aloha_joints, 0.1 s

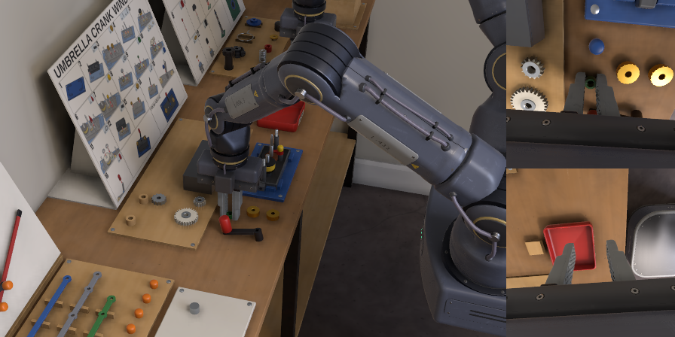R joints 19 32 5 90 -27 56 -91, 493 -350 110, 0 0 -100, -100 -3 0, 38. L joints -11 61 7 81 -35 49 -48, 533 54 6, 0 0 -100, -100 -4 0, 13. Torso joints 465. Base. Camera 147 1218 1010, 23 -77 -59, -96 -29 1
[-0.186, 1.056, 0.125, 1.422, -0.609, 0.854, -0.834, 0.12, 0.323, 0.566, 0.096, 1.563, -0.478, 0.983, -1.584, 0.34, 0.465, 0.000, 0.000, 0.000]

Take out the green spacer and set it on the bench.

[-0.185, 1.056, 0.125, 1.420, -0.608, 0.855, -0.835, 0.23, 0.273, 0.569, 0.095, 1.595, -0.488, 0.970, -1.519, 0.34, 0.465, 0.000, 0.000, 0.000]
